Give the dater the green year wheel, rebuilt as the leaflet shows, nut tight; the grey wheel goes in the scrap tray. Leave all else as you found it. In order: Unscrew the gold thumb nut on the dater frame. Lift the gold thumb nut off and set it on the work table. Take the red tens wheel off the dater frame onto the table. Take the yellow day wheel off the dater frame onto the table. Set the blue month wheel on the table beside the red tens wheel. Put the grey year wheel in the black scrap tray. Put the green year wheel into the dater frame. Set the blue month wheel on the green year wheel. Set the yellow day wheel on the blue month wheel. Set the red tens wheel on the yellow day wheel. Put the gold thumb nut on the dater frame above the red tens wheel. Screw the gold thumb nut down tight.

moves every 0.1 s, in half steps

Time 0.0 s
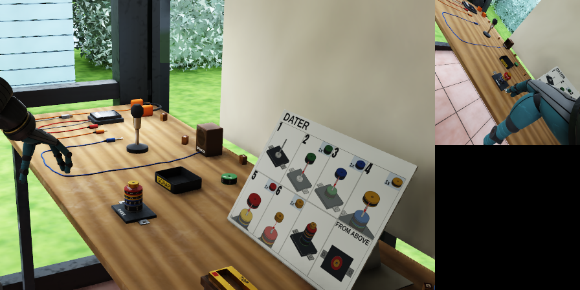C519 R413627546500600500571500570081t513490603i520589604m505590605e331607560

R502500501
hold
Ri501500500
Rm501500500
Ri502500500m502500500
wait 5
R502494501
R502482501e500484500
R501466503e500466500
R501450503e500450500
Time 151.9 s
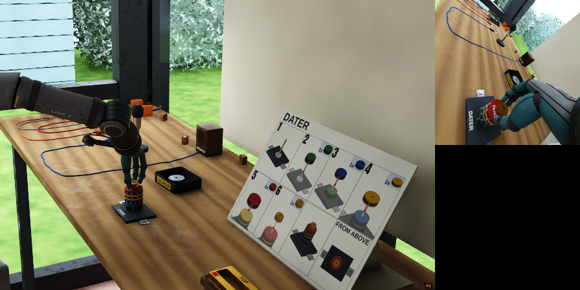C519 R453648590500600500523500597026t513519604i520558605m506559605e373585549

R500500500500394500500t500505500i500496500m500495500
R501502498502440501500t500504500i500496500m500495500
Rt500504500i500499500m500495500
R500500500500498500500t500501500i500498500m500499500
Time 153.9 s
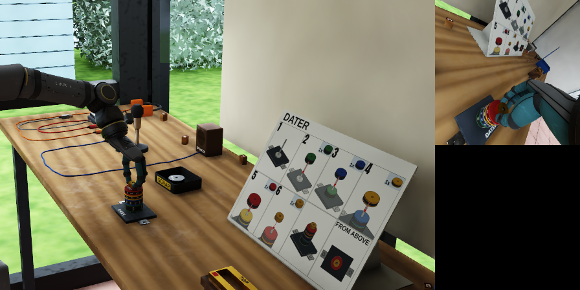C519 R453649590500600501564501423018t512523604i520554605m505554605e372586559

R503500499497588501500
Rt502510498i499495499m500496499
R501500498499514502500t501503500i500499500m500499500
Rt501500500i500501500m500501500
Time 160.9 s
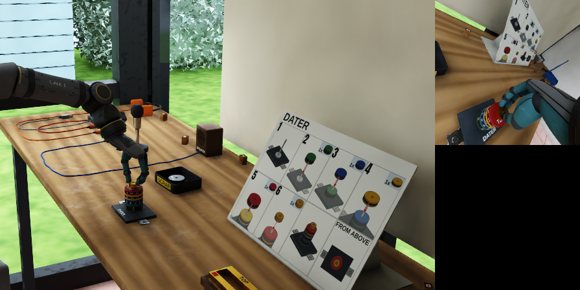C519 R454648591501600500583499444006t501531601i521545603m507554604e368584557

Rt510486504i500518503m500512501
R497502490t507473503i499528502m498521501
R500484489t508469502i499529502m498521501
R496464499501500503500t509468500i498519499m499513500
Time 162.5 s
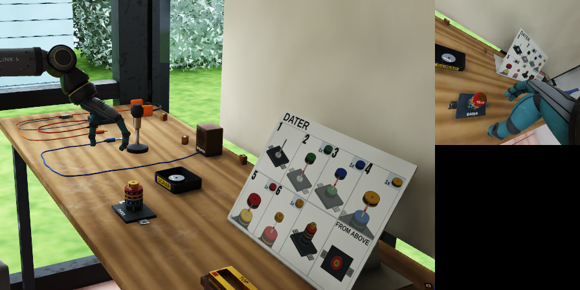C519 R439623585499600500598500479061t513503605i520576605m506576605e344582552

hold
hold
hold
hold
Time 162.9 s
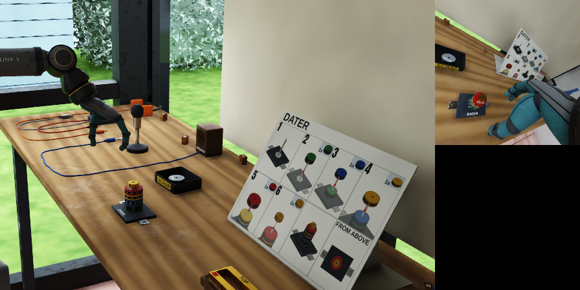C519 R439623585499600499598501479061t513503605i520576605m506576605e344582552

hold
hold
hold
hold
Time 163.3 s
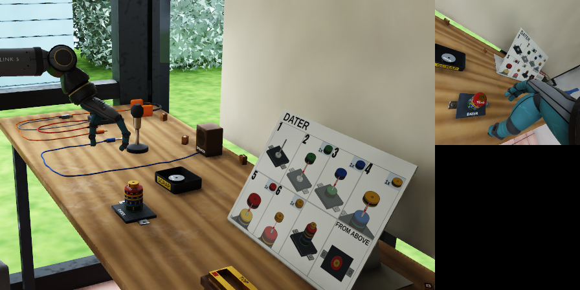C519 R439623585499600499598501479061t513503605i520576605m506576605e344582552

done
